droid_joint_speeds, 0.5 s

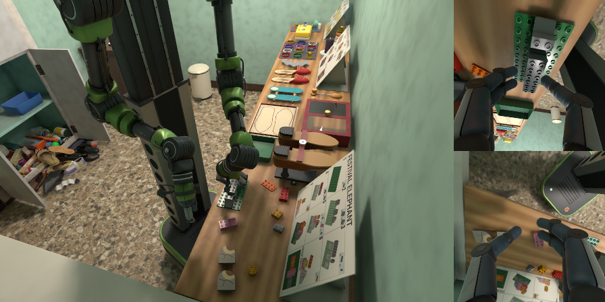R joints -6 -30 118 -32 -62 -126, 323 -249 143, 0 0 -100, -77 64 0, 24, tips 0 -21 145, 12 20 146, -12 20 147. L joints -41 6 73 31 -106 80, 302 -21 75, -12 29 -95, -87 -50 -5, 38, tips 0 28 145, 12 -27 147, -12 -27 147. Torso joints 816. Base. Camera 803 -517 869, -54 52 -66, 74 67 -8

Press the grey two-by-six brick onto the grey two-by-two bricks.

[0.00, 0.00, 0.00, 0.00, 0.00, 0.00, 0.80, 0.000, 0.000, 0.000, 0.000, 0.000, 0.000, 0.000, 0.000, 0.000, 0.10, -0.04, -0.02, -0.06, 0.00, -0.12, 0.68, 0.000, 0.002, -0.001, 0.000, 0.000, 0.000, 0.000, 0.000, 0.000, 0.000, 0.000, 0.000, 0.000]
